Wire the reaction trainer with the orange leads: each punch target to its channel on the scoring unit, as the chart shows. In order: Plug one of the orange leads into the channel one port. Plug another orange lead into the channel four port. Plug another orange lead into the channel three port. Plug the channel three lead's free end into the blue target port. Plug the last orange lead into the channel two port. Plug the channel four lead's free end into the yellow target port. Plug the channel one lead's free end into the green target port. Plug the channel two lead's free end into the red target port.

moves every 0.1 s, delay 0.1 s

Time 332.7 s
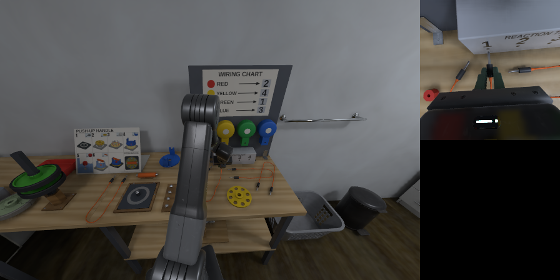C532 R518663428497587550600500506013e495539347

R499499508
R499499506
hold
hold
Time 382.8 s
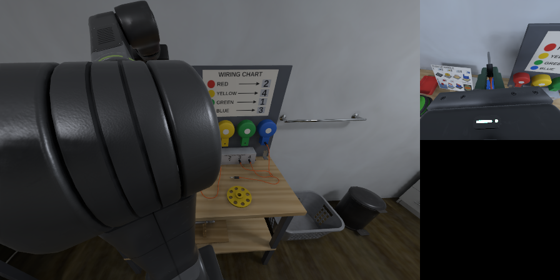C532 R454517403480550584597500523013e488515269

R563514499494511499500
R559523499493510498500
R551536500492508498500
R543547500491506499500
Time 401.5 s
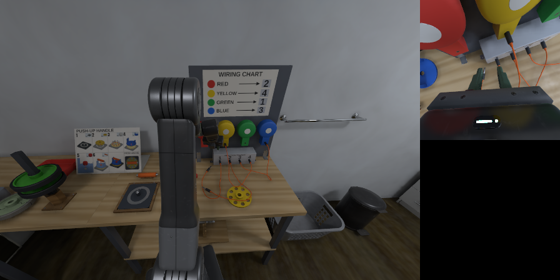C532 R504632426515587548596499472032e480526328

R476546485500517500500
R485543492501513500500
R494535500501509501500
R500524504500505501500
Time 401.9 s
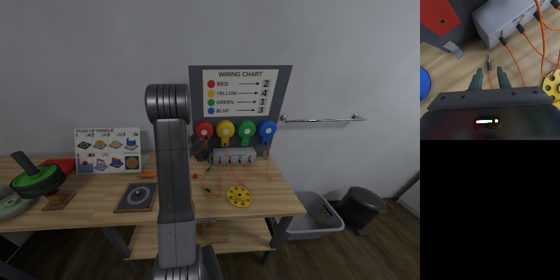C532 R495652421525587543587499450032e476532339

R503513506
R503505503
hold
hold
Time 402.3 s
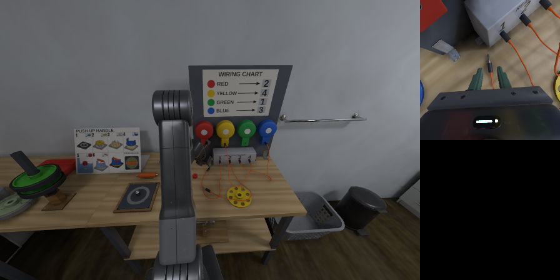C532 R496657423526587542585500448032e476535342

hold
R502507502500498500500
R503515505501496500500
R503520505501496500500
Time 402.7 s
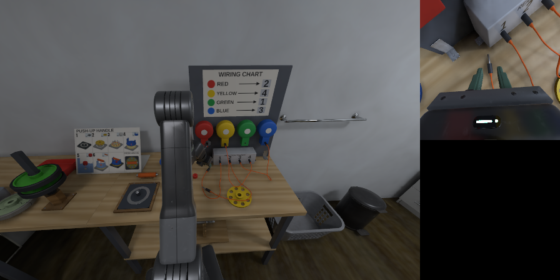C532 R497661425525587544587500451032e478537345

R502521503500497500500
R501519502500498500500
R500515500
R500509499
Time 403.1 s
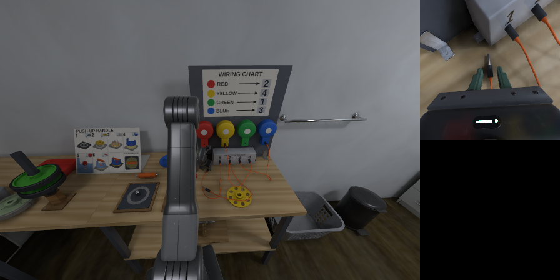C532 R497669426524587544588500453032e481542352

R500505499
R500502499
hold
hold
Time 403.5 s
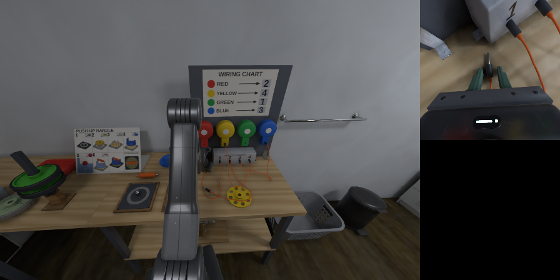C532 R497671426524587544588500453032e482543353

R499499499500500500468
hold
hold
hold
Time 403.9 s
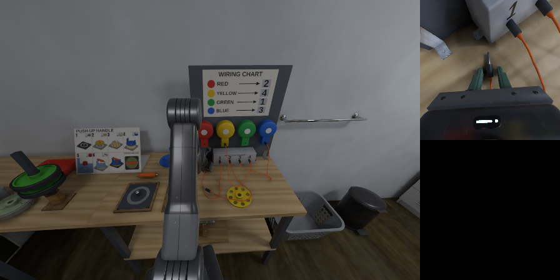C532 R497671426523587544588500453024e482543353

hold
hold
R500499499
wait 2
R500491492499500501500
R501482484497499502500
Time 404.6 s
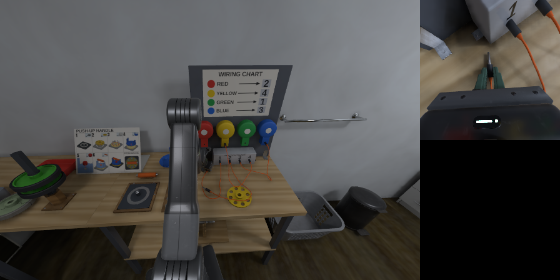C532 R497671425523587544588500453013e481542351

R504475478495499502500
R506473474494499502500
R510472471494498503500
R521470468494495502500
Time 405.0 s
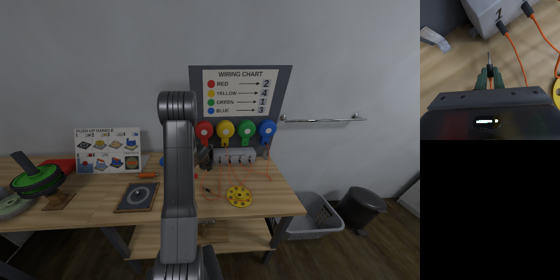C532 R500660416519590538589500455013e480532338

R532469467495492502500
R539469468496491502500
R543471472496490501500
R547472477497489500500
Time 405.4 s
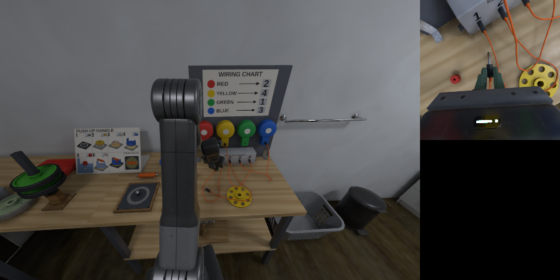C532 R514646403511593535594501466013e487523322

R550474487499489499500
R552477501501488499500
R551482516503488499500
R548488529506489499500
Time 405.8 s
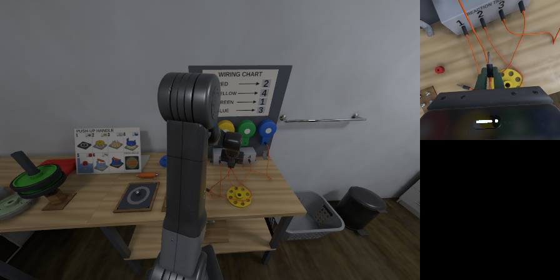C532 R536636400505593536599501484013e496523319

R544492537507489498500
R541494540507490499500
R536495541507491499500
R527497540506493499500
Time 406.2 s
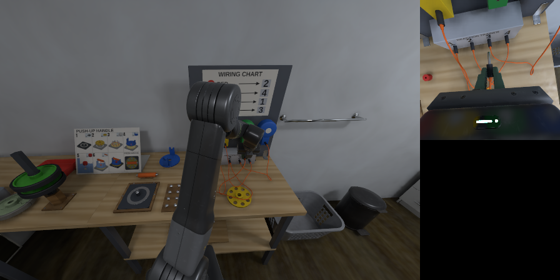C532 R555633417499589545600501500013e508531331

R516498537504496500500
R507499531503498500500
R501500523
R499500514
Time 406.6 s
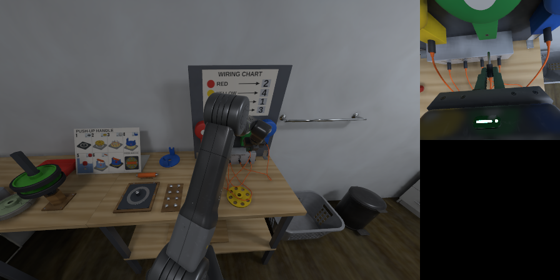C532 R561633433497587550600500506013e512538339

R499500508
hold
hold
hold
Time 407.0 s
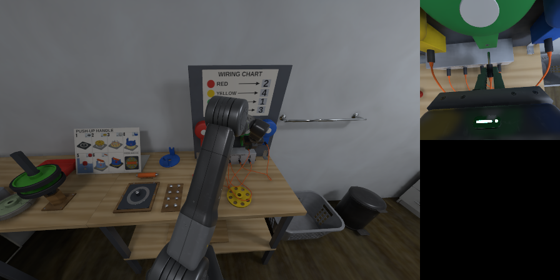C532 R561633436497586550600500506013e513539341

R498498502
R497498505
R498499508
R499499509
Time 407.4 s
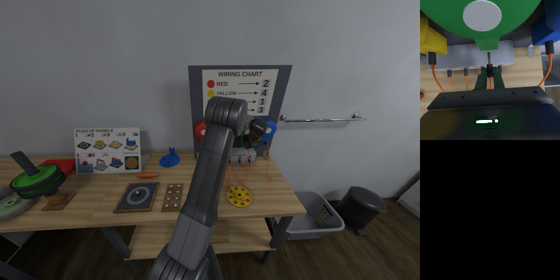C532 R561633439497587550600500506013e512540342

R499499509
R499498508
R499498504
hold
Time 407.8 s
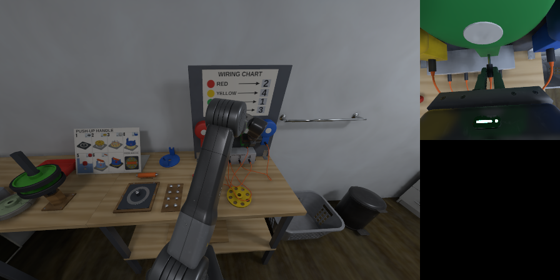C532 R560633442497587550600500506013e512542344

hold
hold
hold
R499498505
R499498511
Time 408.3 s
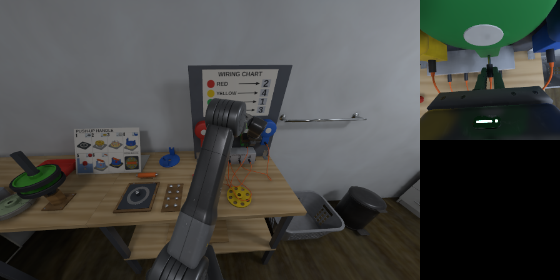C532 R560633442497587550600500506013e512542345

R499499514
R498499514
R498499515
R499498515
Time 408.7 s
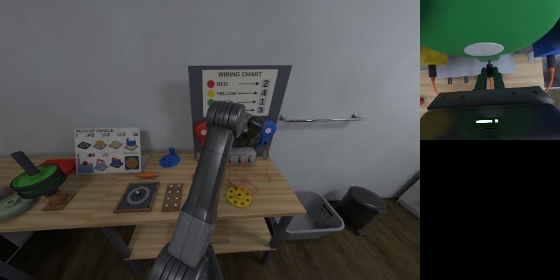C532 R560633447497588548600500506013e513545349

R499498510
R499498505
R499498500
R499498496
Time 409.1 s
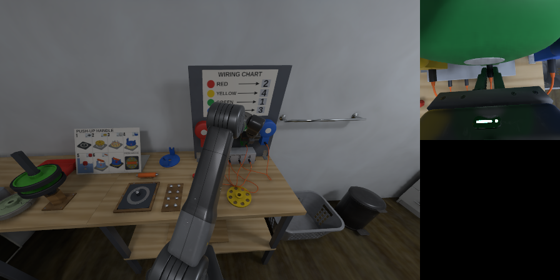C532 R560633448497587549600500506013e513545349

R499498495
hold
hold
R499498497500499500518
R499497498
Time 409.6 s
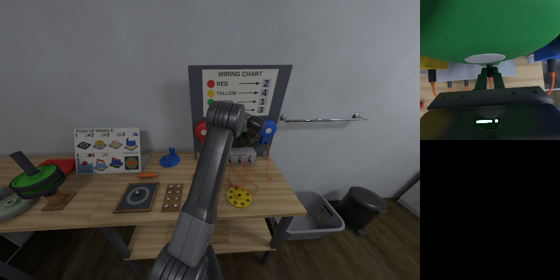C532 R560633447497586550600500506013e513544347

R499497499
hold
R499499499
hold
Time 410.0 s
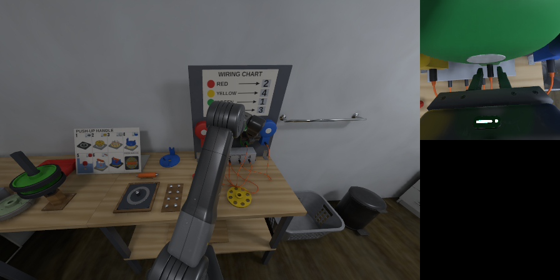C532 R560633448497586550600500507031e513545348

hold
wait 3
R500488493
R498478485500499500500
R488473472500495500500
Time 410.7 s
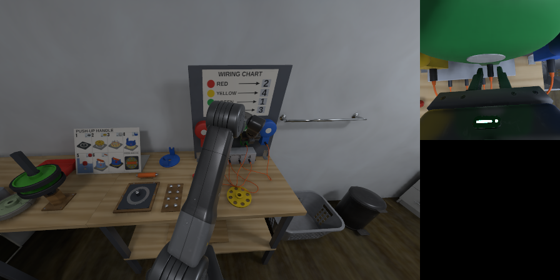C532 R560630446497586550600500507031e512542344

R476476462500489500500
R465485456500484500500
R457497454499480500500
R452504454499477500500
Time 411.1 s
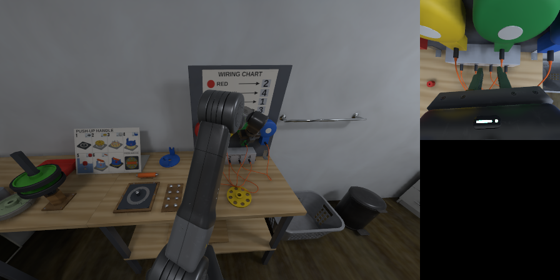C532 R549622429488586549597499525031e505530330

R451507454500475501500
R450513455500472501500
R450519458499470500500
R452524463499469500500
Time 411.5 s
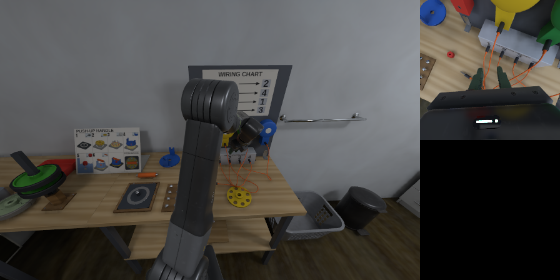C532 R527626410470586540579499561031e500524321

R455528467499469501500
R462526473499473501500
R471522479500479500500
R480515486500485500500
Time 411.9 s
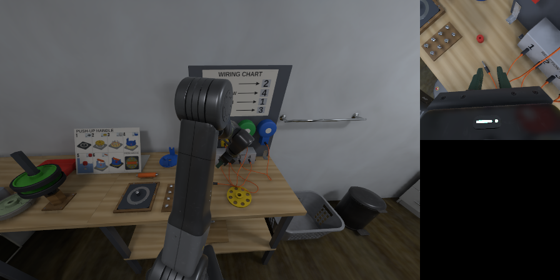C532 R510638396456587524547500588031e498525323

R488509491500491500500
R495504495500496500500
R498500498
hold
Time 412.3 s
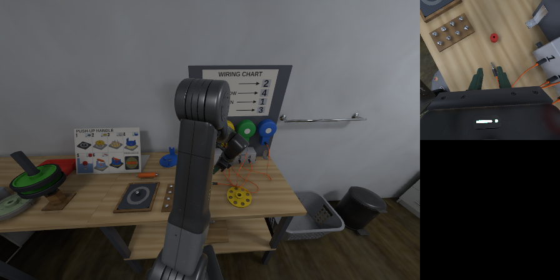C532 R506641393453587518536500593031e498526325

hold
hold
R505506500500495500500
R511513502500490500500
R517521505500487500500
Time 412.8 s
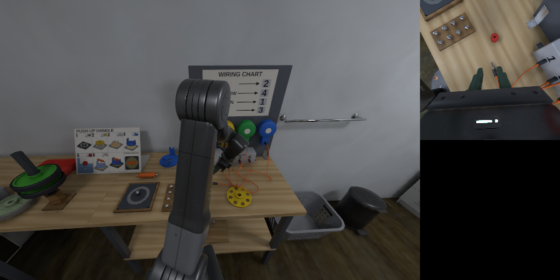C532 R507643394452587516531500595031e500528329

R518525505500485500500
R508525504500488500500
R497521502500493500500
R493514500
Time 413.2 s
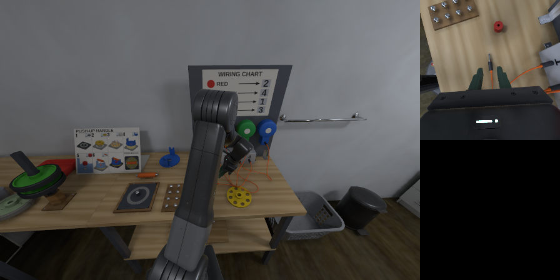C532 R512654396450586506513500599031e505536339

R494508500500499499500
hold
hold
hold
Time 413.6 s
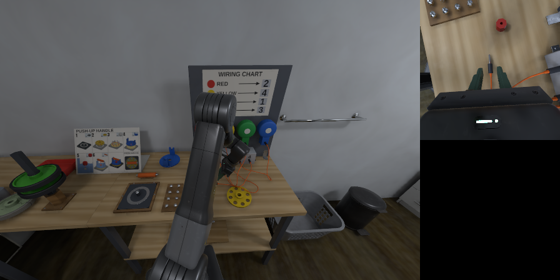C532 R510657396450587505511500599031e505536341

hold
R497507499
R495516499
R494521500501501500500
R495521499
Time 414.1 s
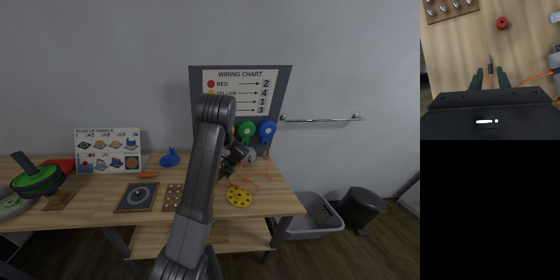C532 R509662396450587505511500599031e505539344

R497519498500500500500
R499515499
R499509500
R500505499
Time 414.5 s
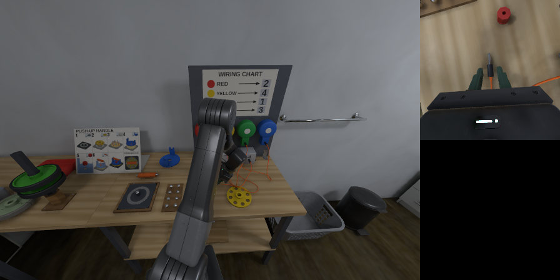C532 R508670396450587506512500599031e507543348

R500502499
hold
R499499499500500500469
hold
hold
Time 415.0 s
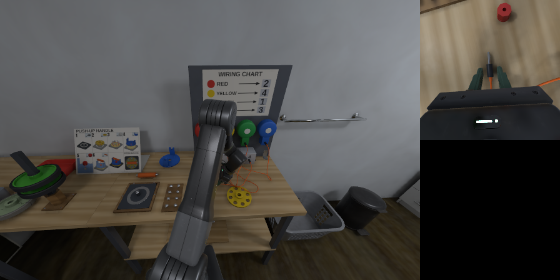C532 R508671396450587506512500599031e507543349

hold
hold
hold
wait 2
R501489499500501493500
